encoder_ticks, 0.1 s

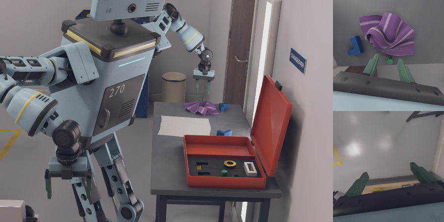R joints 43 107 -54 124 -92 59 -105, 275 -502 117, -1 0 -100, 78 62 -1, 110. L joints 61 121 -96 93 -60 45 -114, 88 720 98, 1 -1 -100, -95 -31 0, 48. Torso joints 471. Base. Camera 1173 -1378 887, -50 79 -36, 84 54 4
2541,3265,1433,3458,999,2722,851,110,2743,3427,953,3107,1366,2555,747,48,471,0,0,2048

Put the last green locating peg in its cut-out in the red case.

2541,3264,1434,3457,999,2724,851,110,2777,3392,892,3020,1413,2554,697,48,471,0,0,2048
